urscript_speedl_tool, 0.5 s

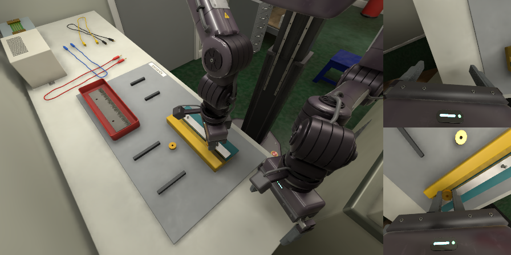R 53 478 300, 0 100 0, -16 0 99, 23. L 169 444 98, -12 96 -25, -28 21 94, 110. Base. Camera 554, -1 80 60, 100 1 0

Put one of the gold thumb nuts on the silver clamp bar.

speedl(in_tool([-0.012, 0.003, 0.003, 0.00, 0.00, -0.36]), a=5) # right
rq_move(254) # right
speedl(in_tool([0.000, 0.000, 0.000, 0.00, 0.00, 0.00]), a=5) # left
rq_move(0) # left
set_base([0.000, 0.000, 0.000])
